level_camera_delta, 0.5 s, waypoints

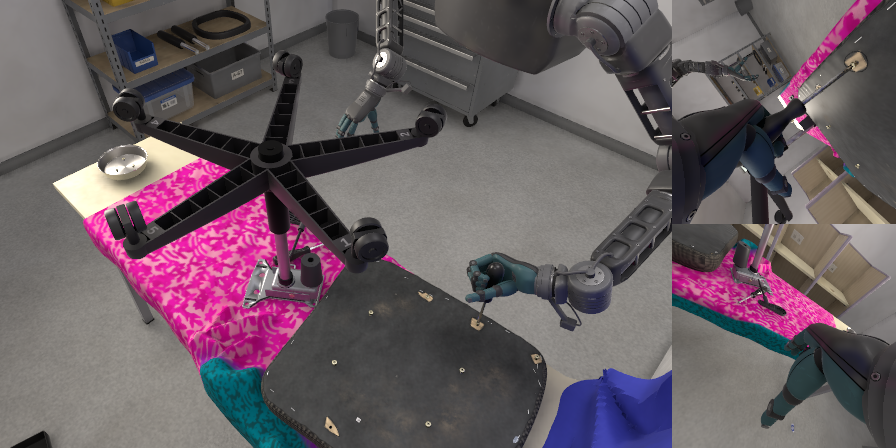R 72 886 1224, 0 100 0, -81 0 -59, 96, tips 15 -12 123, 21 106 124, 4 106 125, -13 107 122. L 247 792 599, -96 20 -21, 17 -22 -96, 17, tips -2 0 123, 19 -31 86, 5 -33 82, -9 -30 78. Base. Camera 1023, 0 71 70, 100 0 0

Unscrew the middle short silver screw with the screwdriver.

R500500500500500500500t500500500i500500500r500500500 L502499534500564499501t500501500i500500500m500500500r500500500 B500501500
